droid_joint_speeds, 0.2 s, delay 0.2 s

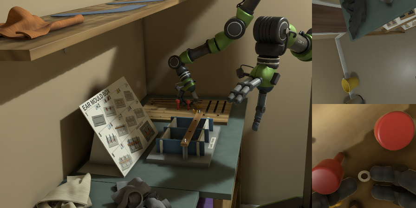R joints 34 24 42 19 -101 28, 451 -431 26, 0 0 -100, 44 -90 0, 14, tips 0 -16 129, 12 15 131, -12 15 130. L joints 25 29 82 0 -105 0, 684 497 325, 66 30 -69, -63 -29 -72, 126, tips 0 75 145, 12 -74 147, -12 -74 147. Torso joints 809. Base. Camera 1222 1357 690, -30 -90 -31, -94 33 -5

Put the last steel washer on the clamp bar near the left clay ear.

[0.00, 0.08, -0.21, -0.01, 0.12, -0.05, 0.89, 0.000, 0.000, 0.000, 0.000, 0.000, 0.000, 0.000, 0.000, 0.000, 0.00, 0.00, 0.00, 0.00, 0.00, 0.00, 0.00, 0.000, 0.000, 0.000, 0.000, 0.000, 0.000, 0.000, 0.000, 0.000, 0.000, 0.000, 0.000, 0.00]
